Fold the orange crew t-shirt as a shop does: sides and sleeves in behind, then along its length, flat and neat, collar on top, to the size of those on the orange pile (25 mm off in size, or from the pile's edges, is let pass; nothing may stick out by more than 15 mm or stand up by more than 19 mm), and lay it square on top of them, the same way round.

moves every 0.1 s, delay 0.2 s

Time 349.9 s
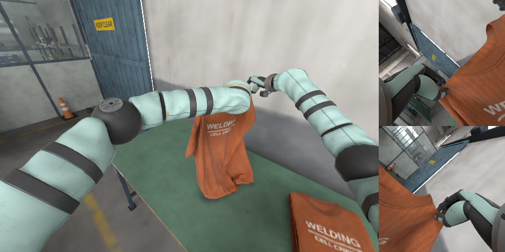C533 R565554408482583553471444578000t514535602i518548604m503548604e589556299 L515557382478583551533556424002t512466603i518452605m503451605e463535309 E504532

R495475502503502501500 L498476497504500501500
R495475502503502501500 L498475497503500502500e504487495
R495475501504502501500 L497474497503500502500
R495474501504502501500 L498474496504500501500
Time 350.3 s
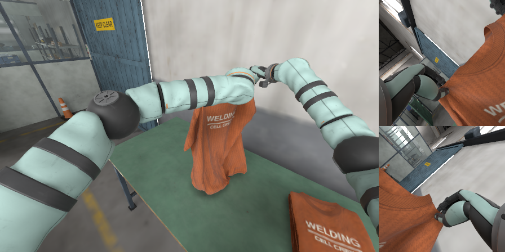C533 R563544410482580557474440576000t514535602i518548604m503548604e586550301 L515547381476580556531560427002t512466603i518452605m503451605e464530308 E504532

R495474501504502501500 L498475496504500501500
R495475501504502501500 L498475497503500501500
R495476501503501501500 L498476498503500501500
R495477501503501501500 L498477497504500501500
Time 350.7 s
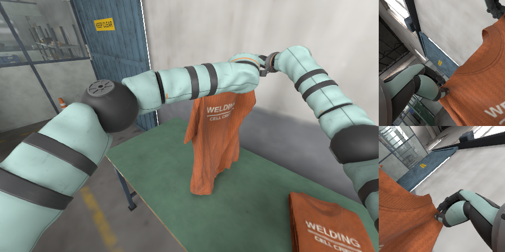C533 R562533411482576562477436573000t514536602i518548604m503548604e582545302 L515536381475576559530565430001t512466603i518452605m503451605e465526306 E504532

R495478500504502501500 L497479497504500502500
R495479500504502501500 L497479497503500502500
R496480500504502501500 L498480497503501501500
R496481499504502501500 L498482497504501501500
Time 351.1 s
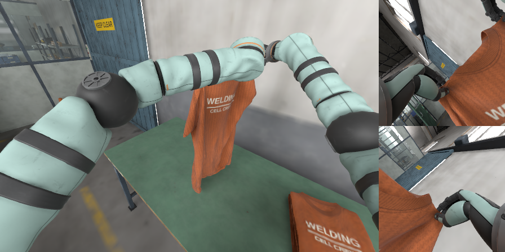C533 R560523413482573566480431570000t514536602i518548604m503548604e577538302 L514526381473572563528569433001t512466603i518452605m503451605e466523304 E504532

R496483499504502501500 L498484497504500501500
R496486499503502500500 L498486497504500501500i499510496
R497488498503502501500 L498489497503500502500
R497490497504502501500 L498491497503500502500
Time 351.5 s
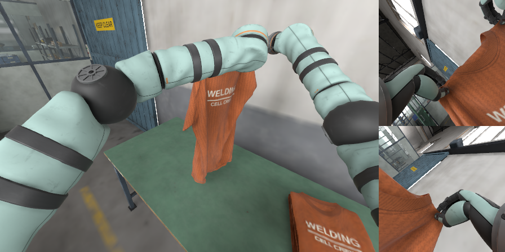C533 R560517414483569570483428567000t514536602i518548604m503548604e572533302 L514520380472569567527572436001t512466603i518452605m503451605e466520303 E504532

R498493497504502501500 L499493497504500501500
R499496497503501501500 L499495498503500501500
R498498497 L498497498502500501500
R498499497501500500500
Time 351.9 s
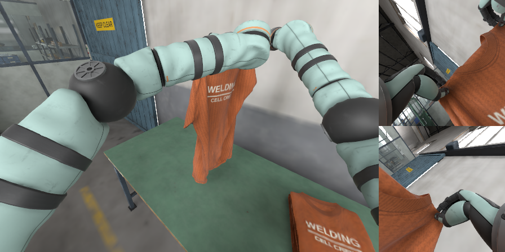C533 R559513415484565574486424564000t514536602i518548604m503548604e574534302 L515517380471565570525576440001t512466603i517452605m503451605e466520303 E504532

hold
L498498498
hold
hold
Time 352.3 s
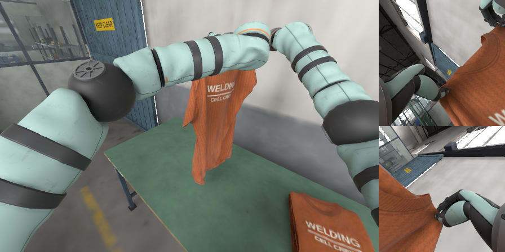C533 R559513415483564575486424563000t514536602i518548604m503548604e574535302 L514516380470564571524577441001t512466603i517452605m503451605e466520303 E504532

hold
R498498496
L497498497
R498499496
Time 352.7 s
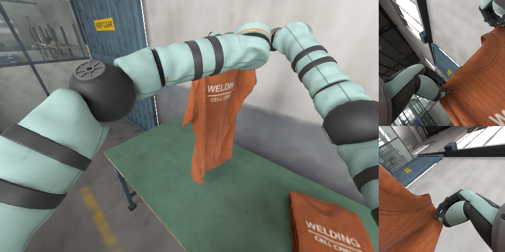C533 R559513415483564575486424563000t514536602i518548604m503548604e574535302 L514516380470564571524577441001t512466603i517452605m503451605e466520303 E504532

hold
hold
hold
hold
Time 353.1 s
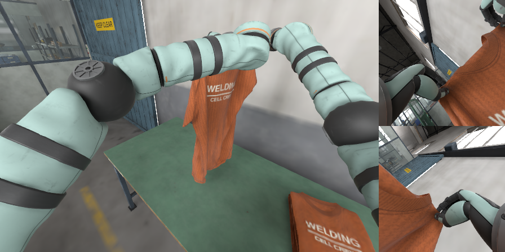C533 R559513415483564575486424563000t514536602i518548604m503548604e575535302 L514516380470564571525577441001t512466603i517452605m503451605e466520303 E504532

B503504500
B507511500
B511518500
B516524501
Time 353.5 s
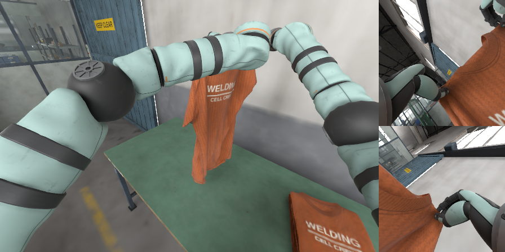C532 R559513415483564575486423563000t514536602i518548604m503548604e572535303 L514516380470564571524577441001t512466603i517452605m503451605e464520304 E504532

B521531501
B524537501
B527543501
B531547501
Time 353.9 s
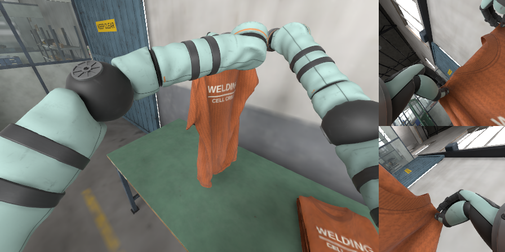C532 R558514415483564575486424563000t514536602i518548604m503548604e570535305 L513516381470564571525577441001t512466603i517452605m503451605e462520306 E504532

B533551501
B535554502
B537556502
B538557502
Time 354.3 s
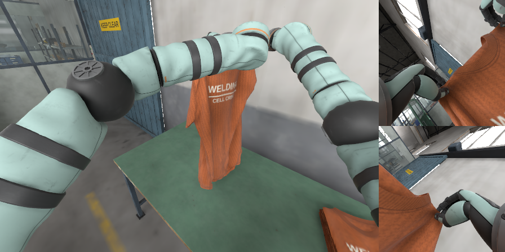C533 R559514415483564575486424563000t514536602i518548604m503548604e570535305 L514516380470564571524577441001t512466603i517452605m503451605e462520306 E504532

B538558501
B538558501
B537557502
B536555502
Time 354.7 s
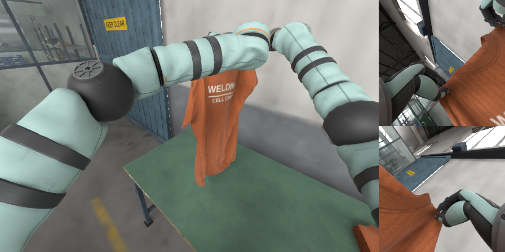C533 R559514415483565575486424563000t514536602i518548604m503548604e575535302 L514516380470564571525577441001t512466603i517452605m503451605e466520302 E504532

B534552501
B531548501
B528544501
B525539501
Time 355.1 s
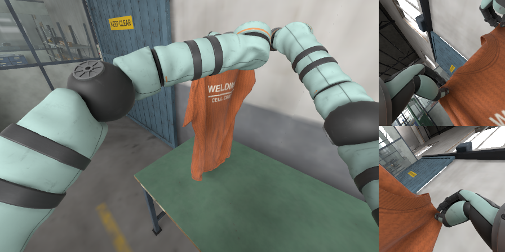C533 R559513415483565575486424563000t514536602i518548604m503548604e573535303 L514516380470564571525577441001t512466603i517452605m503451605e464519304 E504532

B522533501
B518527501
B513520501
B508513500
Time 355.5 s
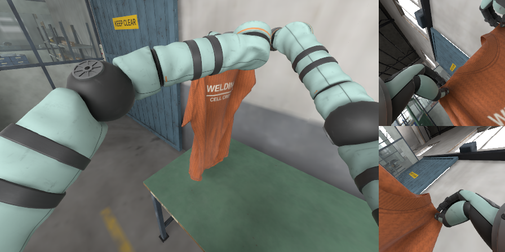C533 R559513414484565575485424563000t514536602i518548604m503548604e575535302 L514516380470564571525577441001t512466603i517452605m503451605e466519303 E504532

B504506500
hold
hold
hold
